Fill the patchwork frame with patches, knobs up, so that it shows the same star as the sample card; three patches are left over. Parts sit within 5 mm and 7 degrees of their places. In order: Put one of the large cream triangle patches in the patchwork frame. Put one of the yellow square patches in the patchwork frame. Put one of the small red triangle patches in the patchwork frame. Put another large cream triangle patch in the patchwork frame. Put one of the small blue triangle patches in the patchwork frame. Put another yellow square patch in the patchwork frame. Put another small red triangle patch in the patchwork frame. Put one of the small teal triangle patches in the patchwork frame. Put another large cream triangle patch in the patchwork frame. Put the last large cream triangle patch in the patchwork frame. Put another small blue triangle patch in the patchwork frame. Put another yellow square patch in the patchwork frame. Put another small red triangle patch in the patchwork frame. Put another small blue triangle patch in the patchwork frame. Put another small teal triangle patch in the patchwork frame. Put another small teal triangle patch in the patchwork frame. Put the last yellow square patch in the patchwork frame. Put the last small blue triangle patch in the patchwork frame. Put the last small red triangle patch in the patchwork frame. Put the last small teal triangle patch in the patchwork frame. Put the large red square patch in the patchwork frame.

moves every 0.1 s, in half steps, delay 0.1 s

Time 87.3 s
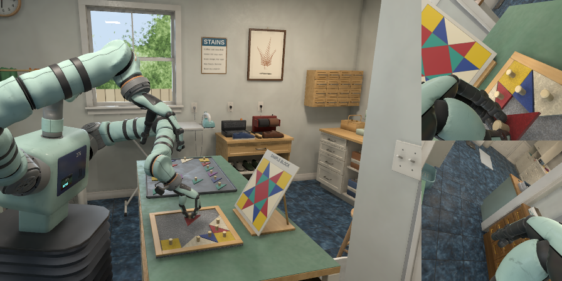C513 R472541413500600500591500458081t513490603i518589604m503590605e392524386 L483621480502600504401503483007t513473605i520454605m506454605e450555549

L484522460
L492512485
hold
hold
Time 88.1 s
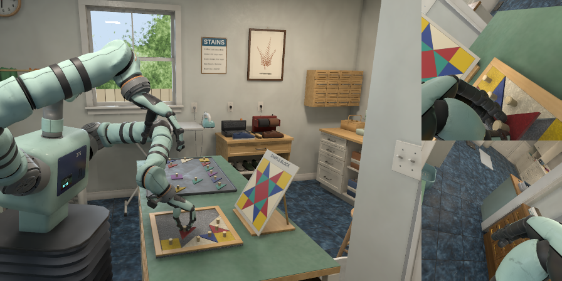C513 R472541414500600500591500459081t513490603i518589604m503590605e392524386 L480625472503600503401504483007t513473605i520454605m506454605e449559538

L498498506
hold
hold
L498496501
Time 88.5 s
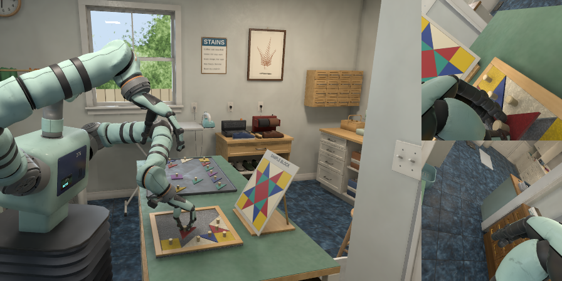C513 R472541414500600500591500459081t513490603i518589604m503590605e392524386 L480625472503600503401504483007t513473605i520454605m506454605e449559538

hold
L498504501
L497520503
L497528503498500501500
L498524501
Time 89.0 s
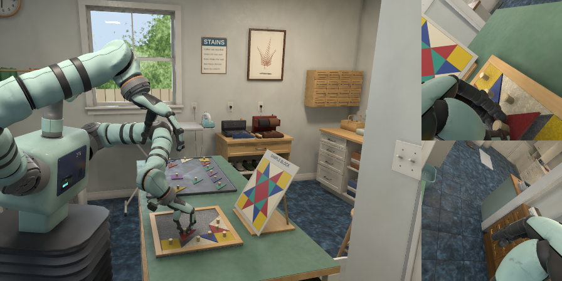C513 R472541414500600500591500459081t513490603i518589604m503590605e392524386 L480629472503600503401504483007t513473605i520454605m506454605e449560538

L498514499
L497506497
L495502495
L494500492
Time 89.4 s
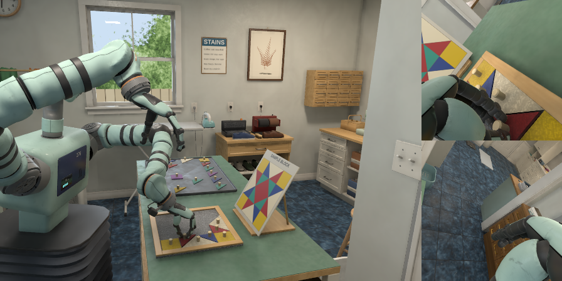C513 R472541414500600500591500459081t513490603i518589604m503590605e392524386 L480632471503600502401503483007t513473605i520454605m506454605e449563537

hold
hold
hold
L498498501
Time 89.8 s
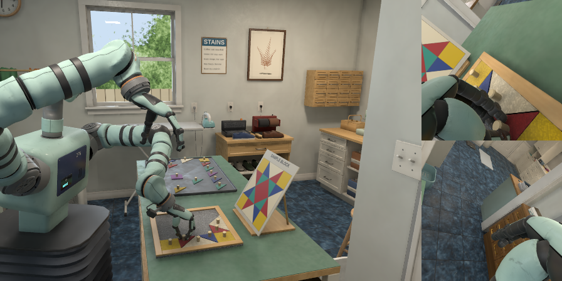C513 R472541414500600500591500459081t513490603i518589604m503590605e392524386 L480632470503600502401503483007t513473605i520454605m506454605e449564536

Lt499500500
Lt500501500i500499500m500499500
Lt500502500i500498500m500498500
L499494504t500503500i500497500m500497500
Lt500504500i500496500m500496500
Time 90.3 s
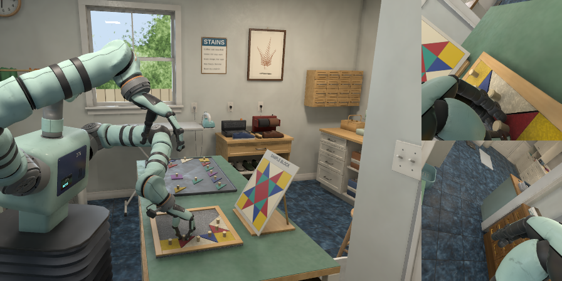C513 R472541414500600500591500459081t513490603i518589604m503590605e392524386 L480633470503600502401503483009t512474605i520453605m506453605e449564536

L498494501t500508500i500490500m500489500
L498490501t500509500i500487500m500486500
L498474501t500506499
L498458506
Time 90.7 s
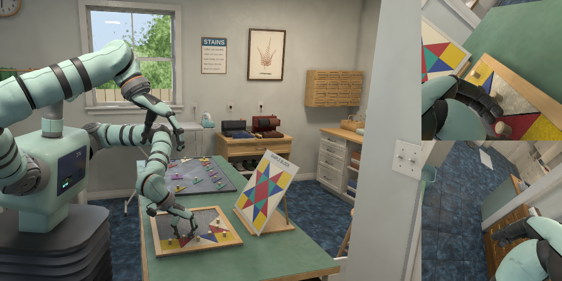C513 R472541414500600500591500459081t513490603i518589604m503590605e392524386 L480631470503600502401503483028t512482605i520442605m506442605e449563536

L503460518500498500500t501501500
L509468536500492500500
L520468568500486500500
L531468596500480500500
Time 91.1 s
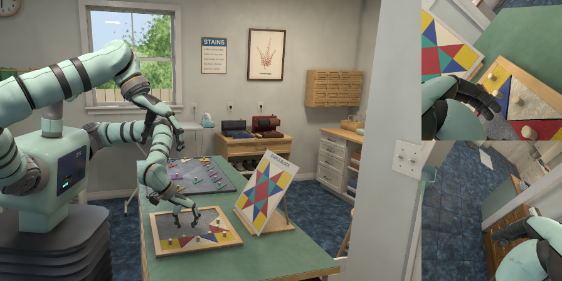C513 R472541413500600501591500459081t513490603i518589604m503590605e392524386 L481623476503600502402503479034t513484605i520438605m506438605e449558540

L534478614500476500500
L534490622499476502500
L532496623499474502500
L529498625502474501500
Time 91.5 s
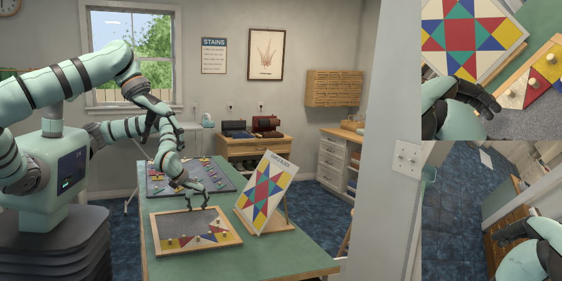C513 R472541414500600500591500459081t513490603i518589604m503590605e392524386 L489620501502600501407502463034t513484605i520438605m506438605e450553558

L527498624502474501500
L525498625500474500500
L522498627500474500500
L519498626502474501500
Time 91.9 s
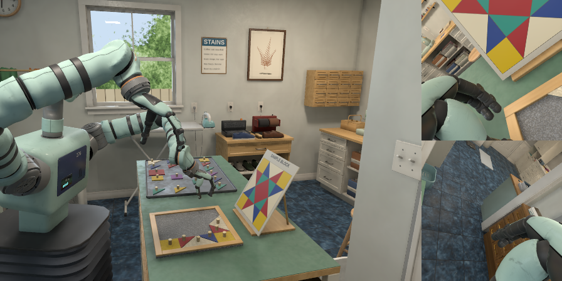C513 R472541414500600501591500459081t513490603i518589604m503590605e392524386 L496620528502600501416502445034t513484605i520438605m506438605e447551577

L517498625502474501500
L515496625500474500500
L512496626500474500500
L510498626500474500500
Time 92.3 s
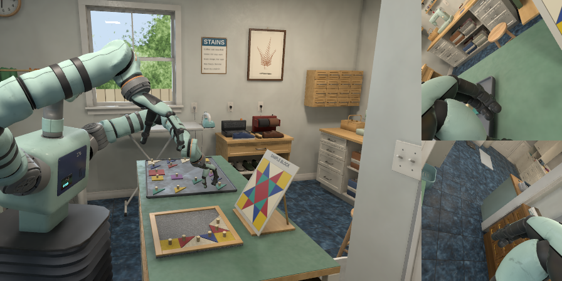C513 R472541414500600500591500459081t513490603i518589604m503590605e392524386 L500620556501600501429502429034t513484605i520438605m506438605e440551593

L506498624500474500500
L505496624500474500500
L503496623500474500500
L500496625500474500500
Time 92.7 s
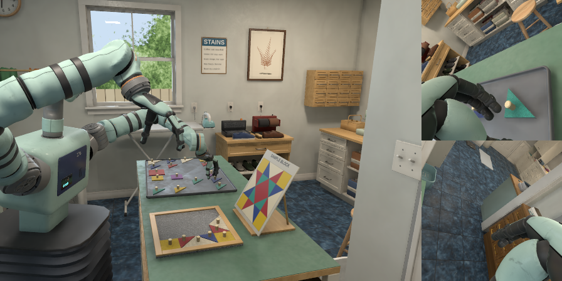C513 R472541414500600500591500459081t513490603i518589604m503590605e392524386 L502620584501600501445501417034t513484605i520438605m506438605e432553606

L496498624500474500500
L494498625502476501500
L492496624502476501500
L490496624501474498500
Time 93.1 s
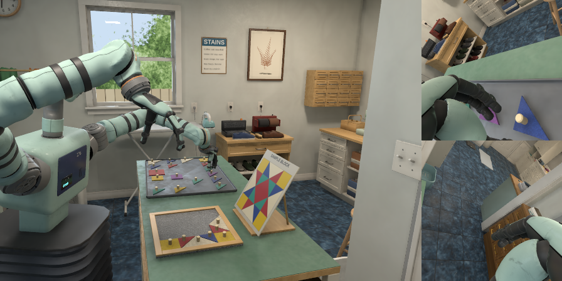C513 R472541414500600500591500459081t513490603i518589604m503590605e392524386 L501620612499600500462500408034t513484605i520438605m506438605e425554614

L488496623501474498500
L486496623501476498500
L483498618501476498500e502512501
L482500609502478501500
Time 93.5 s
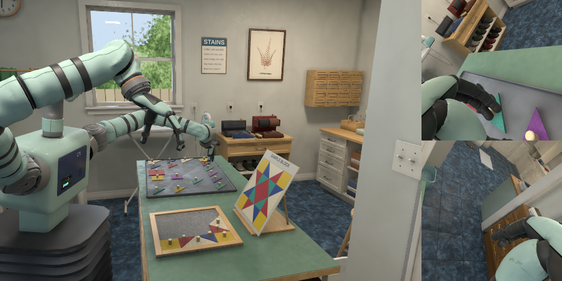C513 R472541414500600500591500459081t513490603i518589604m503590605e392524386 L499620640500600499481499402034t513484605i520438605m506438605e421557617

L485498581502484499500
L490498551502490499500
L495498524502494499500
hold
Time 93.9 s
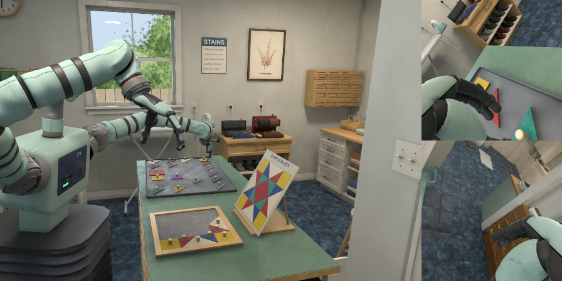C513 R472541414500600500591500459081t513490603i518589604m503590605e392524386 L496620657500600500492500400034t513484605i520438605m506438605e422560617

hold
hold
hold
L497496495
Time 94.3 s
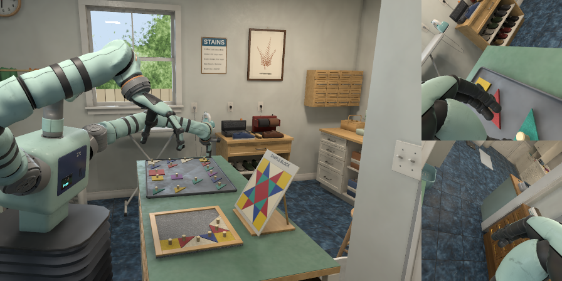C513 R472541414500600500591500459081t513490603i518589604m503590605e392524386 L497621657500600500492500400034t513484605i520438605m506438605e422560617

L498496493
hold
hold
L496520499t500497500i500501500m500501500
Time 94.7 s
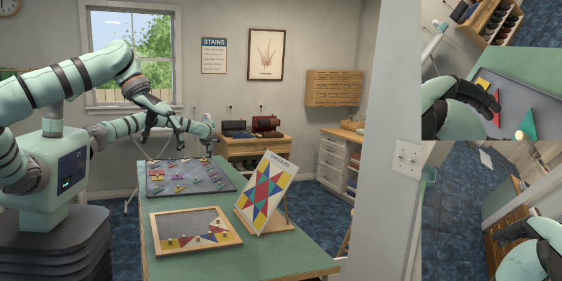C513 R472541414500600500591500459081t513490603i518589604m503590605e392524386 L497621656500600500492500400034t513484605i520438605m506438605e422560617

L494542498t500494500i500504500m500505500
L496544499
L496538499498500501500t500495500i500504500m500505500
L496528499t500495500i500504500m500505500
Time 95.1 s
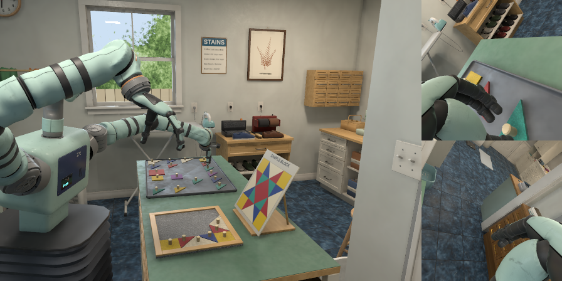C513 R472541414500600500591500459081t513490603i518589604m503590605e392524386 L496629656500600500492500400025t513479605i520442605m506442605e423564617

L498516499t500495500i500504500m500505500
L496506499i500504500m500505500
Lt499495500i500504500m500505500
Lt499495500i500504500m500505500
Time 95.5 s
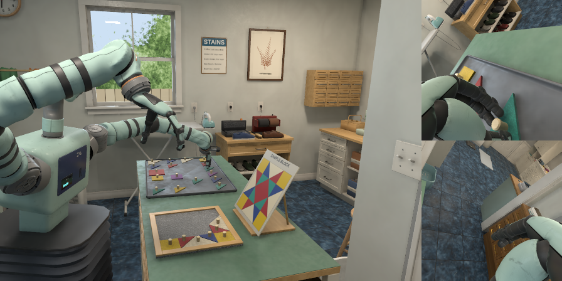C513 R472541414500600500591500459081t513490603i518589604m503590605e392524386 L496633656500600499492499400015t513474605i520446605m506447605e424566616

Lt500495500i500504500m500505500
L499496498t500496500i500504500
L499492498t500499500i500501500m500501500
L498478499t500499499i499499500
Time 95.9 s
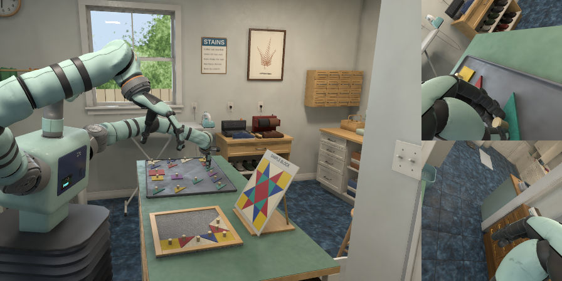C513 R472541414500600500591500459081t513490603i518589604m503590605e392524386 L496633656500600499492499400007t513470605i520450605m506452605e424566616

L498462499
L497446497
L497442497
L496462499i500501500
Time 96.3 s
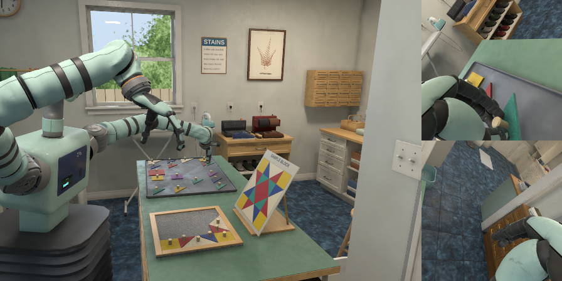C513 R472541414500600500591500459081t513490603i518589604m503590605e392524386 L496625656500600499492499400007t513470604i520449605m506452605e423563617

L499484498
hold
L498498499
L497496497502502501500
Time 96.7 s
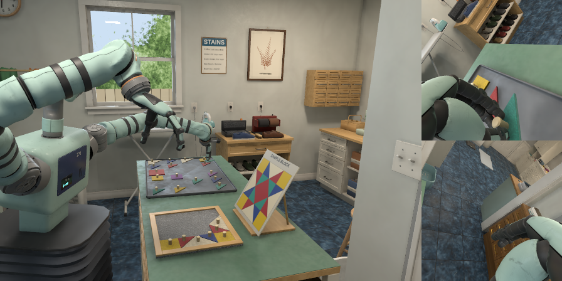C513 R473541414500600500591500458081t513490603i518589604m503590605e392524386 L496622656500600499492499400007t513470604i520449605m506452605e422561617

L497490481502510501500
Re504500501 L497482460501520498500e481478509
L498478427501536498500e468472516
L498478398502552501500e462476518
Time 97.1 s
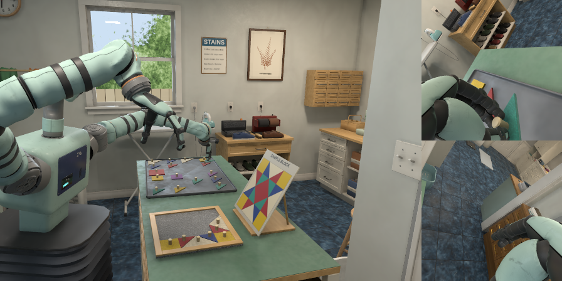C513 R473541414500600500591500459081t513490603i518589604m503590605e392524386 L496620650500600501481501402007t513470604i520449605m506452605e419559619

L498486383502562501500e469480514
L499494377500564500500
L500496375500566500500
L498496375500566500500
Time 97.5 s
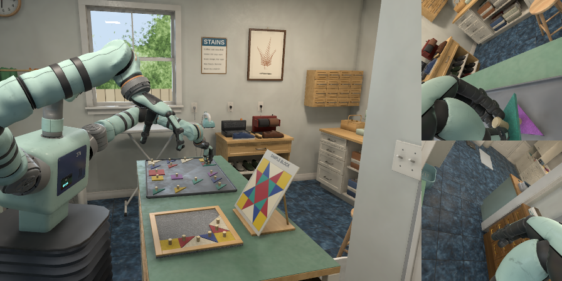C513 R472541414500600500591500458081t513490603i518589604m503590605e392524386 L497618624501600503438503421007t513470604i520449605m506452605e412554622

L498496375498566499500
L500498375498566499500
L500498375499566498500
L498498375499566498500e522500488
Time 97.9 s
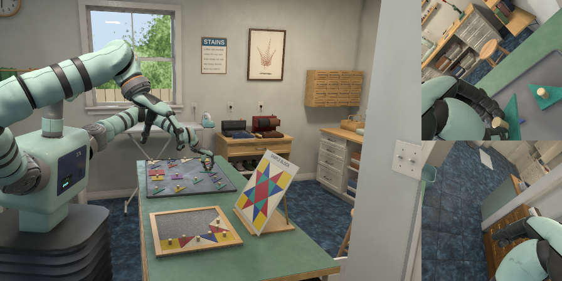C513 R472541414500600500591500458081t513490603i518589604m503590605e392524386 L497618597503600503408504461007t513470604i520449605m506452605e411554623

L497498377499566498500e528496483
L499496377499566498500e535500479
L500496375499566498500e543510475
L500496375499566498500e549510468
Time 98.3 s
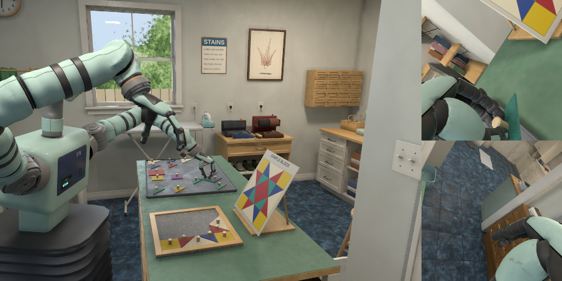C513 R472541414500600500591500458081t513490603i518589604m503590605e392524386 L497618569505600501401505510007t513470604i520449605m506452605e416553619

L500498375498566499500
L499496377498566499500
L499498377497566497500
L501496378497566497500
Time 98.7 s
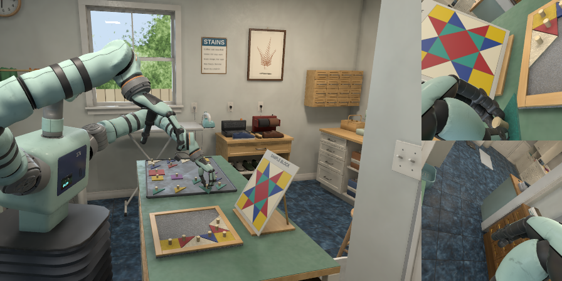C513 R473541414500600500591500458081t513490603i518589604m503590605e392524386 L497618542505600498418506556007t513470604i520449605m506452605e427555611

L501498378496566499500
L500498375496566499500
L500498375497566497500
L501500378495564496500
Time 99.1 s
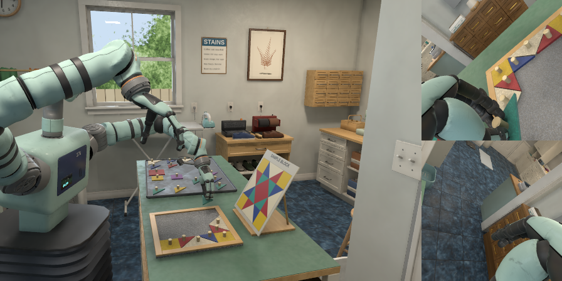C513 R472541414500600500591500458081t513490603i518589604m503590605e392524386 L497618515504600494455507589007t513470604i520449605m506452605e440562597

L500514384496560499500
L498528396496556499500
L496530424496540499500
L496526455498522499500
